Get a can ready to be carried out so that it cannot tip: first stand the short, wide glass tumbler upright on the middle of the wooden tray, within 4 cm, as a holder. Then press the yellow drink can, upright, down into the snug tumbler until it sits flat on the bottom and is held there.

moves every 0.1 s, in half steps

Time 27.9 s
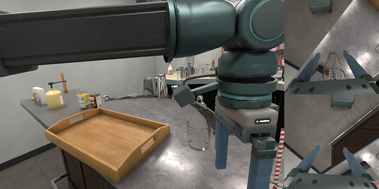C516 R533558218500600500499500600080e507495218 L532558302500600500500500600080e506495303

R498496500 L498496500500500500464
L496496514500498496500
L494496538500494490500
L492494570500490480500
L492490596500486474500
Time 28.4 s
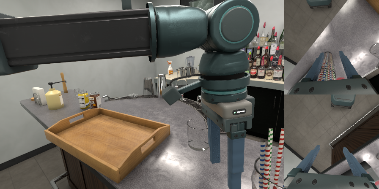C516 R533558218500600500499500600080e507495218 L531558312510600500495501600046e501495310

L492486610500482470500
L496482614502482468500
L502478614504482468500
L506474614504482468500
L510472614506482468500
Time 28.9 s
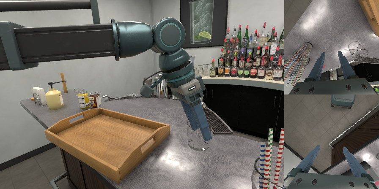C516 R533558218500600500499500600080e507495218 L532554342537593505479503598044e485495332

L512468612506484468500
L516464610508484468500
L518460612508484468500
L524456610508484468500
L526454608510486470500
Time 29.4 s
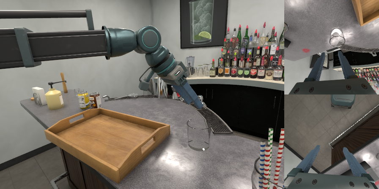C516 R533558218500600500499500600080e507495218 L538545371559579517466505594044e477495351

L526456596510488474500
L522462578508490478500
L516472550506492484500
L508482526
L502490508502498496500
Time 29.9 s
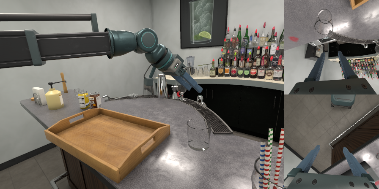C516 R533558218500600500499500600080e507495218 L543538386568569525461506592044e477495361

hold
hold
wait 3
R498506498e500510500 L498506498e502510500
R498520498e500524500 L498520498e502524500
R498538498e500538500 L498536500e502538502
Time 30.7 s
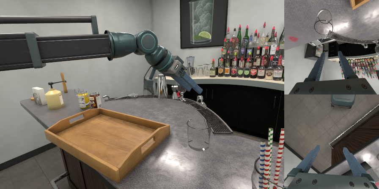C516 R533560218500600500499500600080e507497218 L543540386568568525461506592044e477497361

R498550500e500546500 L498550500e506546502
R498556500e500548500 L496556500e508548504
R498554500e500546500 L496552498e506546502
R496554498e500546500 L496550498e504546502
R496554498e500546500 L498548498e504546502
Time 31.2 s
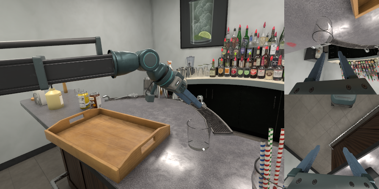C516 R533573218500600500499500600080e507510218 L543554386567570525461505592044e477510361

R498556498e502546500 L498548498e504546502
R498554500e502546500 L498548500e502546502
R498546500e502546500 L498538500e498546500
R498530500e502534500 L498524500e496534498
hold
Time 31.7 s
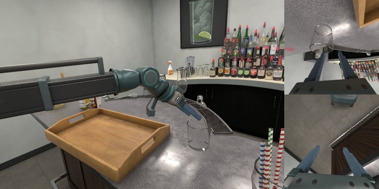C516 R533584218500600500499500600080e507521218 L543565387568568525461506592044e476521361

hold
hold
hold
L498496498
L498498500500500502500
L500504504498500504500
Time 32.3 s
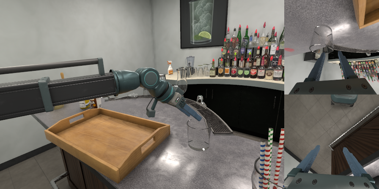C516 R533584218500600500499500600080e507521218 L543565387568569525461505592044e477521361

L502512506496500510500
L502520504492502514500
L500524500492502518500
L498524500492500518500
L496520498492500518500
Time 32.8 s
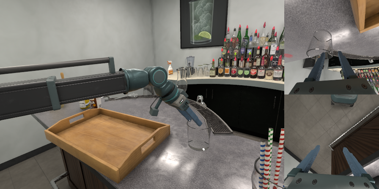C516 R533584218500600500499500600080e507521218 L544571388558579520460506592044e483521365

L496516498494502516500
L496510500496502512500
L498504500
L498498500498500502500
L498496498
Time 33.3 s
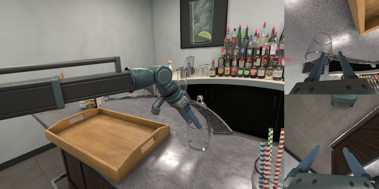C516 R533584218500600500499500600080e507521218 L544574388553583517461506592044e487521367

hold
L498496498500500500460
L498496498500500500460
L498496498500500500460
hold
L498494500500500500469
hold
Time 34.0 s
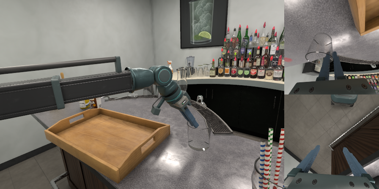C516 R533584218500600500499500600080e507521218 L544574387553583517461506592007e487521367

hold
hold
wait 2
R498492498 L498492500
R498480498e500484500 L498480500e502484498
R498462500e500468500 L498462498e502468498
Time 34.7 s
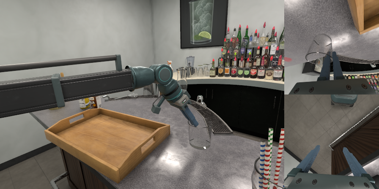C516 R533581218500600500499500600080e507518218 L544571388552584517461505592007e487518367

R496446500e500456500 L496446496e498456498
R496438498e500452500 L496434498e492452496
R498436498e502454500 L496434498e492454496
R498438498e502454500 L498438498e496454498
R498442500e502454500 L498444498e504454500
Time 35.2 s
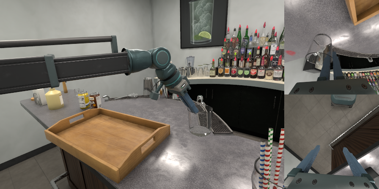C516 R533568218500600500499500600080e507505218 L544558387553583518461506592007e486505367

R498454500e502458500 L498456498e510458502
R498472498
hold
hold
hold
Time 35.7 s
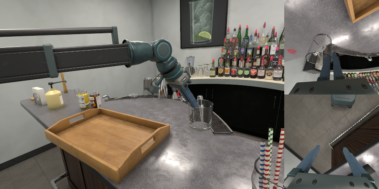C516 R533565218500600500499500600080e507502218 L544555387552583517461505592007e487502367

hold
L472494504500498498500
L444494512498494498500
R496496500 L412494518498492498500
L394494522500490500500
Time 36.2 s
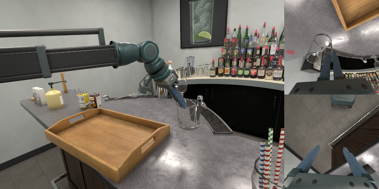C516 R533565218500600500499500600080e507502218 L531555391552583519457506590007e478502368

L386494524500490500500
L386496526500488500500
L384496524500488500500
L384496524500488500500
L382496526500486500500
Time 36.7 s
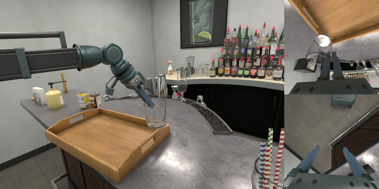C516 R533565218500600500499500600080e507502218 L502555398550583524448506585007e451502369

L384496524500486500500
L384496524500486500500
L386496524500486500500
L384496524498484500500
L384496524498482500500
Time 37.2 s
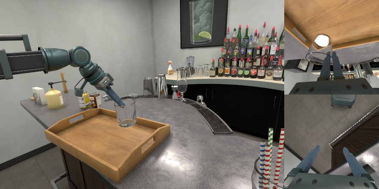C516 R533565218500600500499500600080e507502218 L472555405546583530437507578007e426502370

L382496526500482500500
L386496524500482500500
L402496520500484500500
L424498516500486502500
L452498510
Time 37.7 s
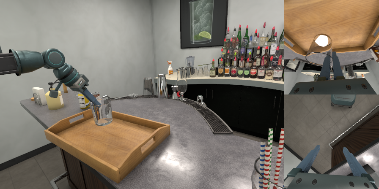C516 R533565218500600500499500600080e507502218 L448555411541584537427506568007e406502369

L478496504500496500500
R498498498 L492496500
hold
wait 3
L496496496
hold
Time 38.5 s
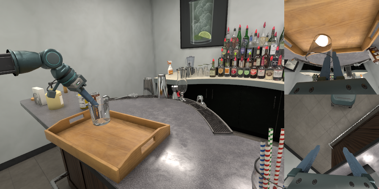C516 R533565218500600500499500600080e507502218 L446555411541583537426506568007e404502369

L496496496
hold
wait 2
R498508498e500510500 L498506498e500510500
R498524498e500526500 L498522498e500526500
R498540498e500540500 L498540498e502540502
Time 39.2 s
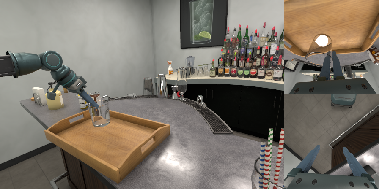C516 R533568218500600500499500600080e507505218 L446557411541583537426506568007e404505369

R498550500e500546500 L498550498e502546504
R498556500e500548500 L496554498e504548506
R496554498e500546500 L496552498e502546504
R496550498e500546500 L496544498e498546500
R498534498e500538500 L498530498e494538496
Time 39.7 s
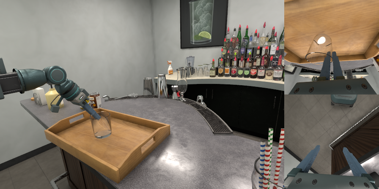C516 R533580218500600500499500600080e507517218 L446570411540584536426506568007e404517369

hold
R498500498
hold
R498498500
hold
L498496500
hold
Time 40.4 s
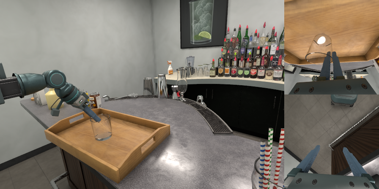C516 R533582218500600500499500600080e507519218 L446572411541583537427506568007e404519369

hold
hold
L498498500500500500529
hold
hold
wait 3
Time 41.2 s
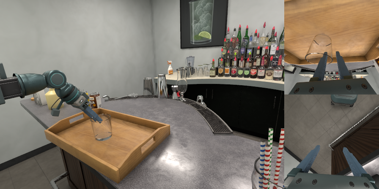C516 R533582218500600500499500600080e507520218 L446572411541584537426506568035e404520369

R498496498 L498496498
hold
hold
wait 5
L498486500506500496500
L498476500514500490540
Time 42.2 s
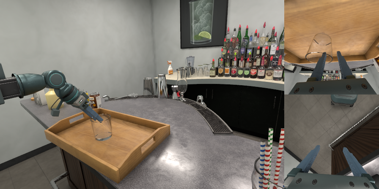C516 R533582218500600500499500600080e507519218 L446571411542582539427506568036e403519369

L496460498522498484540
L492450502526496480540
L480446522528494480540
L476460532520494486534
L484478522
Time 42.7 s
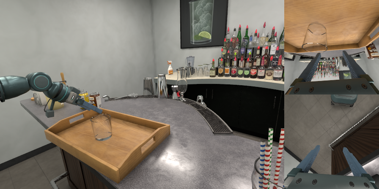C516 R533582218500600500499500600080e507519218 L443561415551566555425503566080e395519361

L494492506
hold
L498496498500500500500
L494496502
L480496518502496500500
L462494538502492500500
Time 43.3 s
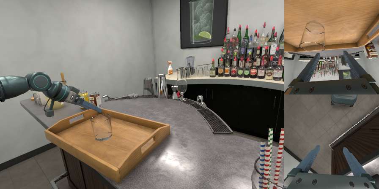C516 R533582218500600500499500600080e507519218 L442561417551565556424503565080e394519363

L440494562502490500500
L426494580502488498500
L420492588502486498500
L422492590504484500500
L422492592504486500500
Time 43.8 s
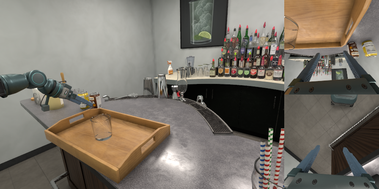C516 R533582218500600500499500600080e507519218 L423559440544563564417502555080e382519380

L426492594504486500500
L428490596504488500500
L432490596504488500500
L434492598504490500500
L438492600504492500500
